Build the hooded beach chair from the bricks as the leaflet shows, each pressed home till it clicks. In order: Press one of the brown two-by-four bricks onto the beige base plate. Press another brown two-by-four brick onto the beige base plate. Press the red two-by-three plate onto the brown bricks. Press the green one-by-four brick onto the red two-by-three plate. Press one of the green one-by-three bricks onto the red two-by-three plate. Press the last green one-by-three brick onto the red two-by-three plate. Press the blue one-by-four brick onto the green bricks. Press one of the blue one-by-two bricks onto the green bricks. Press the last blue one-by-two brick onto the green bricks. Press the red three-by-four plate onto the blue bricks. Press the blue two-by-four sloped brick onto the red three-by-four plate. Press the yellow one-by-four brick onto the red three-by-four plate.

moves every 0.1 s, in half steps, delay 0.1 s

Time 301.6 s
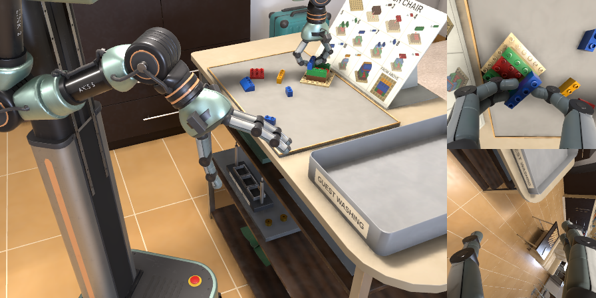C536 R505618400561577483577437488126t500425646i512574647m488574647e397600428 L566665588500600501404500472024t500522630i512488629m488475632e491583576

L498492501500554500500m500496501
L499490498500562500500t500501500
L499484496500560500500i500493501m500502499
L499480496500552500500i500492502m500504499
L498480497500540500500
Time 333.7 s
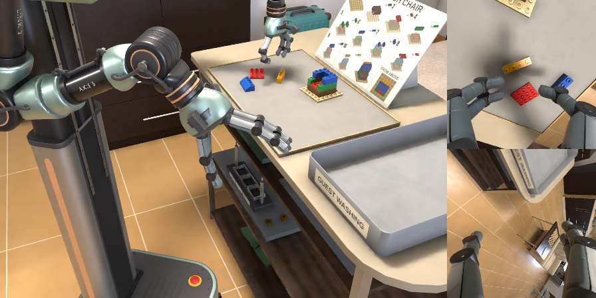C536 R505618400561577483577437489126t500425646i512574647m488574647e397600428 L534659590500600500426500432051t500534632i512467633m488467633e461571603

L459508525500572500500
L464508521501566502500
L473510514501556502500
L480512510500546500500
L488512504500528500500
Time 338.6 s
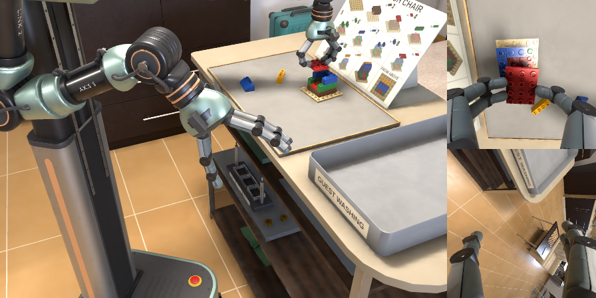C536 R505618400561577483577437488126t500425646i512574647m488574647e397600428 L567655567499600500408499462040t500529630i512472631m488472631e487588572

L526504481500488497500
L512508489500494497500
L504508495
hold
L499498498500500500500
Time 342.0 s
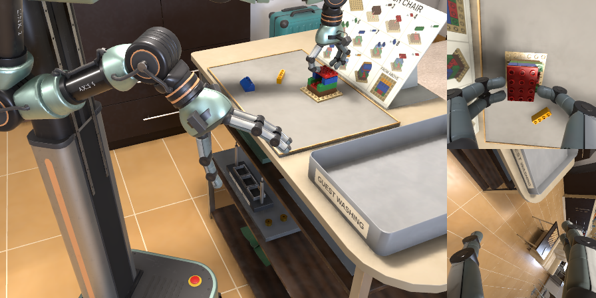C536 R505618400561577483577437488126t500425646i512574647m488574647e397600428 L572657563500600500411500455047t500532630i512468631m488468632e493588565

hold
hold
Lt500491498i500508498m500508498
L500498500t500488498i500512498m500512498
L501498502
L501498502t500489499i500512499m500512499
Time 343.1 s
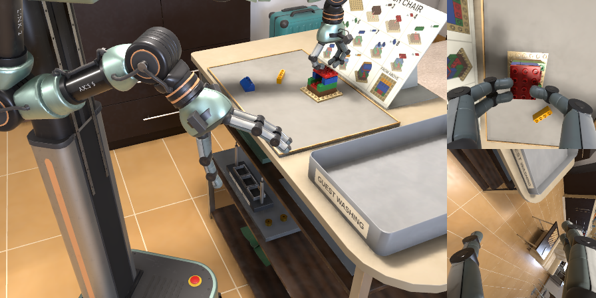C536 R505618400561577483577437488126t500425646i512574647m488574647e397600428 L573656564500600500411500455021t500520629i512481630m488482630e494587565

Lt500496500i500503500m500503500
L497504500
L497508500t500500499i500501500m500501500
L497510500t500498498i500503499m500503499
L499510498t500501500i500501500m500501500
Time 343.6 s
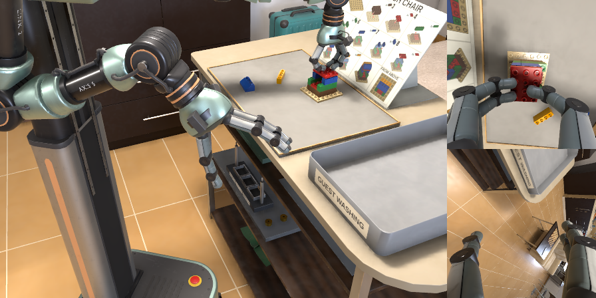C536 R505618400561577483577437488126t500425646i512574647m488574647e397600428 L573658564500600500411500455014t500517629i512485630m488485630e494587564

L496512498t500497499i500502500m500502500
L496518498
L496522498i500502500m500502500
L493524497t500498500i500502500m500502500
L494528499i500502500m500502500
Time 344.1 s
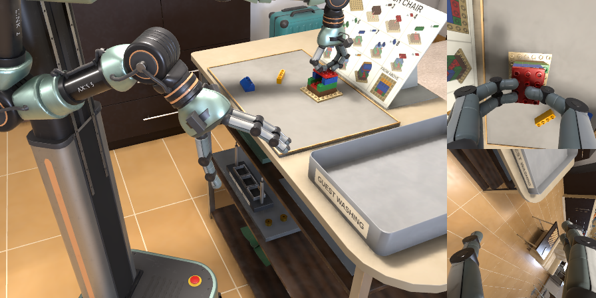C536 R505618400561577483577437488126t500425646i512574647m488574647e397600428 L574659564501600501411501455009t500513626i512488628m488488628e496586563

L494532499
L493536497
L492538499
L492538499t500500503i500499503
L490532497
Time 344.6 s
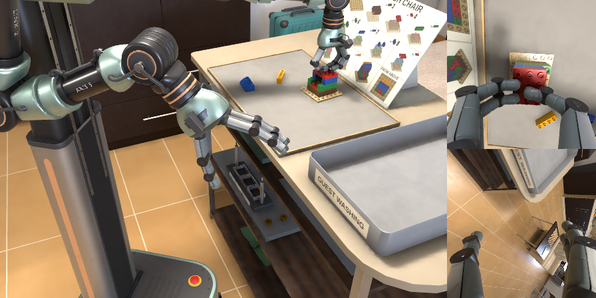C536 R504618399561577483576437488126t500425646i512574647m488574647e397600428 L574660564502600501411502455005t500512624i512490626m488490626e496586563

L490504497t500501504m500499504
L489476495
L492472499
Lt500503502i500497502m500497502
hold
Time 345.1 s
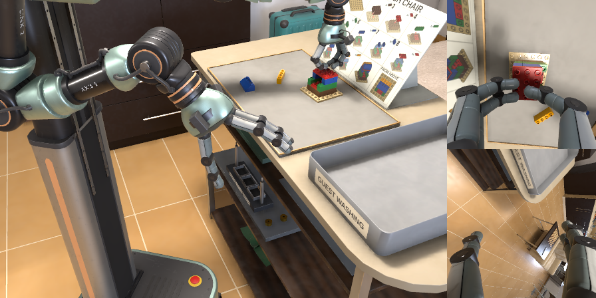C536 R506618400561577483577437488126t500425646i512574647m488574647e397600428 L574657564500600500411500455007t500513628i512489629m488489629e494587565

hold
hold
hold
L496486501500502500500t500505500i500495500m500494500
R497498500 L484474502500508500500t500514500i500486500m500486500
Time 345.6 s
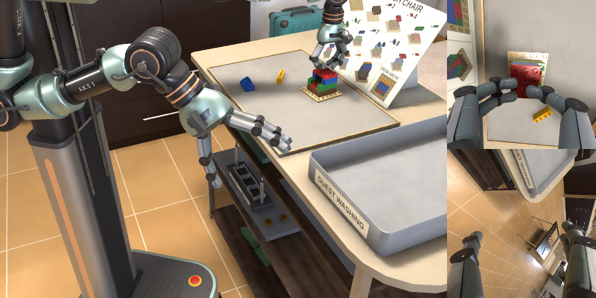C536 R505618400561577483577437488126t500425646i512574647m488574647e397600428 L573656564500600500411500455012t500515629i512486630m488486631e494587565

L454478508500526500500t500520504i500479506m500478506
L423492513500546500500t500519510i500478513m500478513
L400500518500564500500t500515512i500484511m500484511
L389504521500576500500i500491507m500491507
L385512521498584501500t500504504
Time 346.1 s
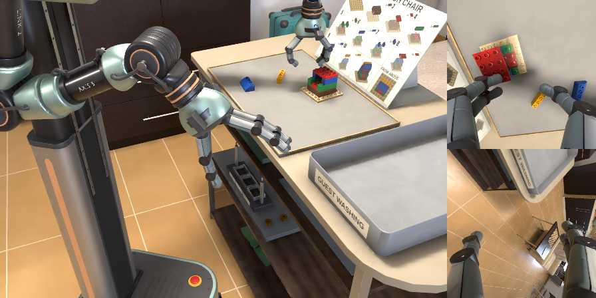C536 R505618400561577483577437488126t500425646i512574647m488574647e396600428 L555653567500600501400500494062t500539640i512460642m488460642e479589577

L385520521498590501500t500502501
L391524519498592501500
L398524516498590501500t500500499
L412522514501586502500t500501500
L423520513501582502500
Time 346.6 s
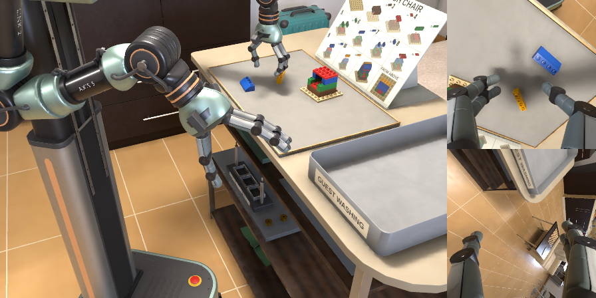C536 R505618400561577483577437489126t500425646i512574647m488574647e397600428 L526659573500600500429500571066t500542642i512458643m488458643e456577598

L438520510500572500500
L454518508500556500500
L472516505498534501500
L487514502498514501500
L494510499500504500500
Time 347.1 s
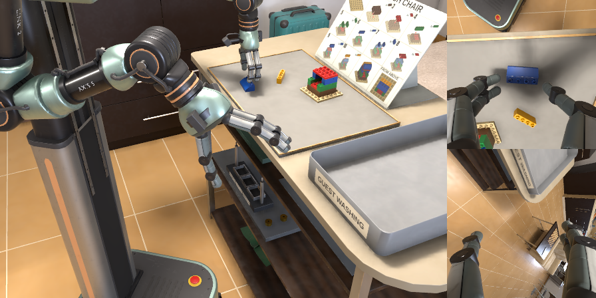C536 R505618400561577483577437488126t500425646i512574647m488574647e397600428 L513664575500600500474500596067t500543642i512459643m488458644e448570604

hold
hold
hold
hold
L500510500
L498522501
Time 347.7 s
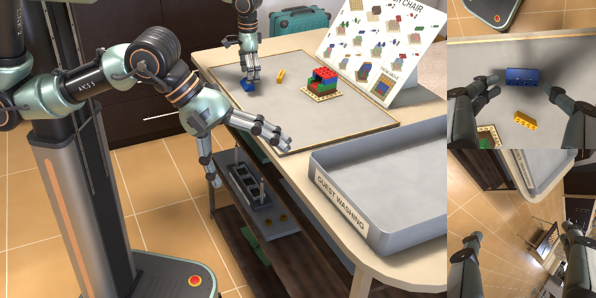C536 R505618400561577483577437488126t500425646i512574647m488574647e397600428 L513666575500600500474500597067t500543642i512459643m488458644e447571603

L497526500
L499526498
L499522498
L497514500
L499506498
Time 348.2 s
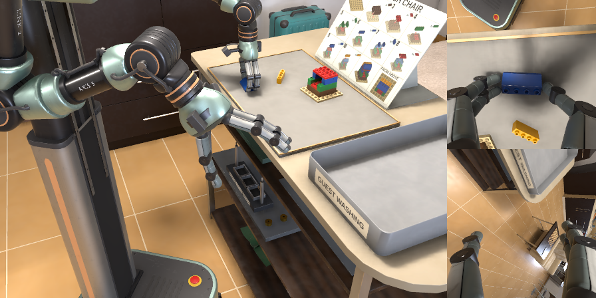C536 R505618400561577483577437488126t500425646i512574647m488574647e397600428 L513673575500600500474500597067t500543642i512458643m488458644e445578597

hold
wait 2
Lt500495495i500508489m500509489
Lt500490489i500511487m500511487
Lt500490492i500501500m500501500
Lt500491500i500499506m500499506
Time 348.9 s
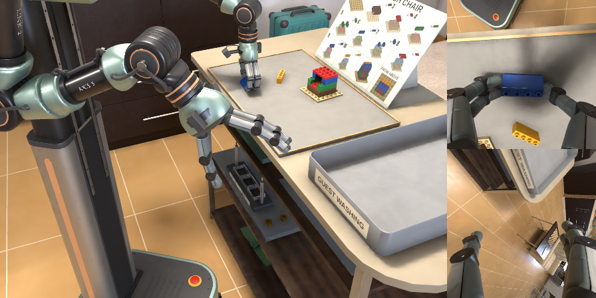C536 R505618400561577483577437488126t500425646i512574647m488574647e397600428 L513673575500600500474500597060t500541638i512464636m488464636e445579596

Lt500491504i500503507m500503507
Lt500493504i500511501m500511501
L497492500t500493501i500513497m500513497
L498484501t500491497i500512496m500512496
L503470498t500489495i500509496m500509496
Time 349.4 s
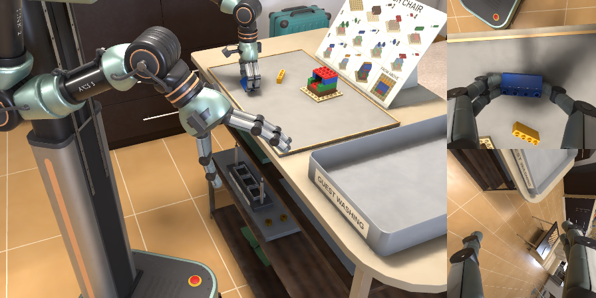C536 R505618400561577483577437488126t500425646i512574647m488574647e397600428 L513673575500600500474500597059t500539641i512463641m488463642e445578597

L511456495501498502500t500487495i500506498m500506498
L533452491501496502500
L566456485500496500500
L588460479500494500500
L597460477500492500500
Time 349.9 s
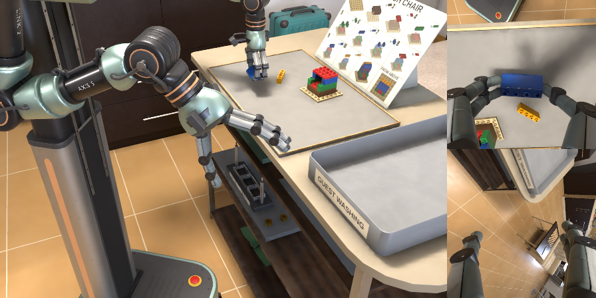C536 R505618400561577483577437489126t500425646i512574647m488574647e397600428 L521662574500600500472500596059t500538639i512463640m488463640e452576600

L600460475500490500500
L600464475502490499500
L599472476502490499500t500490498i500509498m500509498
L597480477502490499500
L584490479500490500500
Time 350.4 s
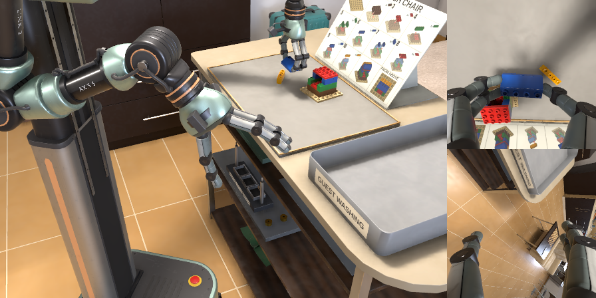C536 R505618400561577483577437488126t500425646i512574647m488574647e397600428 L549653568499600500464500593059t500538639i512463640m488463640e472587583

L575492481500490500500
L560496484500492497500
L546500489500494497500
L531504492502496499500
L516508496502498499500
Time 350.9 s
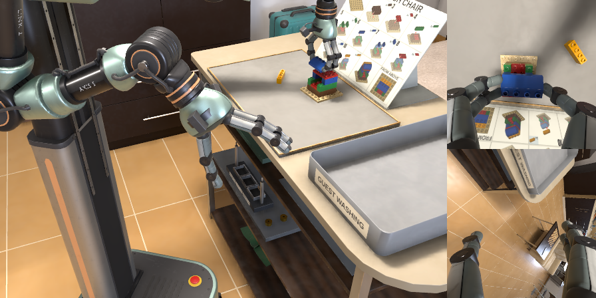C536 R505618400561577483577437488126t500425646i512574647m488574647e397600428 L568652563499600500456500590059t500539639i512463639m488463639e489588568

L504508499
L500502500
hold
hold
L497498500
hold
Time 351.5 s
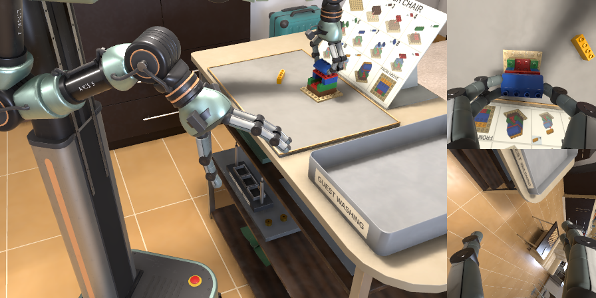C536 R505618400561577483577437488126t500425646i512574647m488574647e397600428 L571654563500600500455499590059t500539639i512463639m488463639e492588566

hold
L497500500
L497502500
L497502500
L499502498
L499502498
L499504498
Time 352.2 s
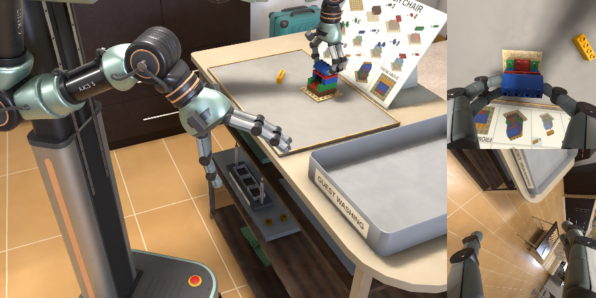C536 R505618400561577483577437488126t500425646i512574647m488574647e397600428 L571655563500600500455499590059t500539639i512463639m488463639e492588566

L497506500
L497508500
L497510500
L497508500
L497502500500500500500
